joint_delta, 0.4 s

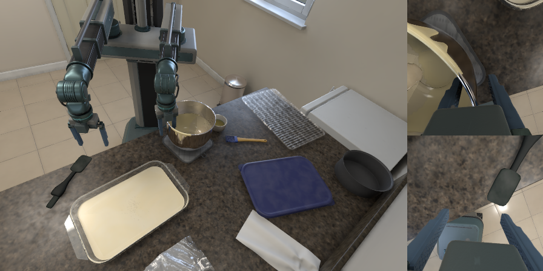R joints -5 109 130 0 -90 5, 687 -109 96, 0 0 -100, 0 -100 0, 80. L joints -1 83 83 -2 -90 17, 617 165 96, 0 3 -100, 26 -96 -3, 40. Torso joints 756. Camera 1225 186 767, -65 14 -74, 7 99 13

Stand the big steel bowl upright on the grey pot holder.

L499500500500500501500 T509
